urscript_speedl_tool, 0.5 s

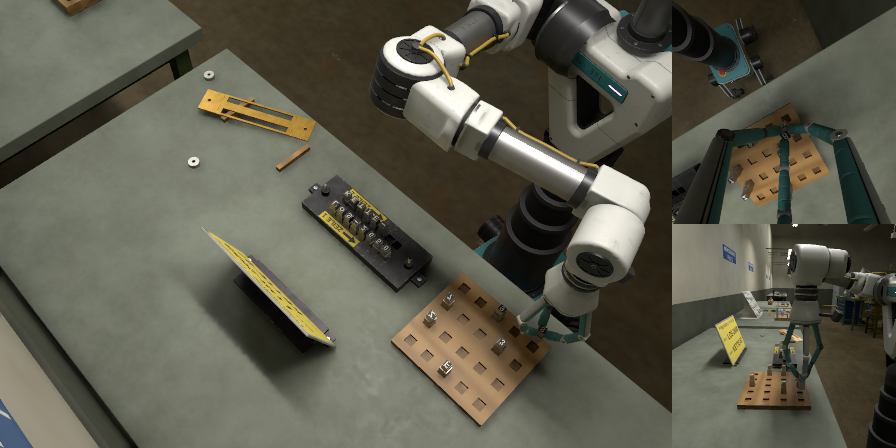R 353 1000 399, 0 100 0, -28 0 -96, 11, tips 0 -10 199, 11 6 199, -12 7 200. Base. Camera 1090, 0 85 52, 100 0 0

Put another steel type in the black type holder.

speedl(in_tool([-0.206, -0.097, -0.025, 0.00, -0.01, 0.00]), a=5)
rq_move(255)
set_thumb([0.000, 0.000, 0.000])
set_index([-0.002, 0.003, 0.000])
set_middle([0.000, 0.000, 0.000])
set_base([0.000, 0.000, 0.000])
